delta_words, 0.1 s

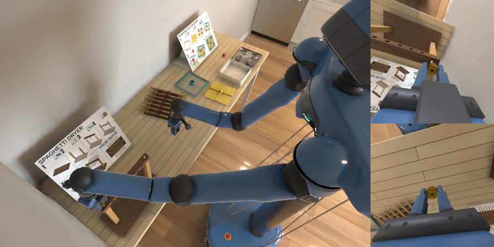R -15 1096 750, -4 100 1, -57 -1 -82, 27. L -298 925 287, 0 100 0, -41 0 -91, 27. Base. Camera 1234, 3 81 59, 100 -4 0

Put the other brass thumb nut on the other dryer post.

R left 13 up 14 near 14 tipaway 1 ccw 9 close 27 L right 0 close 27 B500500500
